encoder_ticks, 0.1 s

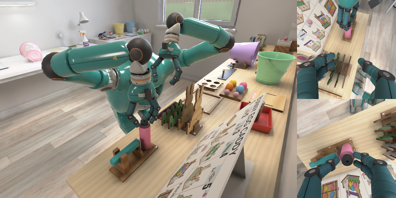R joints -14 137 75 92 121 -99 -42, 496 -249 917, 1 1 -100, 3 100 1, 32, tips 0 -25 146, 12 23 147, -12 24 147. L joints 150 47 -58 109 -77 86 -46, 406 -91 997, 28 -43 -86, -86 -51 -2, 56, tips 0 37 145, 12 -36 146, -12 -35 147. Torso joints 228. Base. Camera 883 -472 1261, -73 46 -50, 55 84 -3
1887,3610,2900,3098,3425,925,1565,32,0,-25,146,12,23,147,-12,24,147,3758,2577,1393,3288,1174,3027,1519,56,0,37,145,12,-36,146,-12,-35,147,228,0,0,2048

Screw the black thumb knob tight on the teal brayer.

1849,3608,2950,3096,3407,908,1284,32,0,-25,146,12,24,147,-12,24,147,3757,2577,1392,3289,1174,3027,1520,56,0,37,145,12,-36,146,-12,-35,147,228,0,0,2048
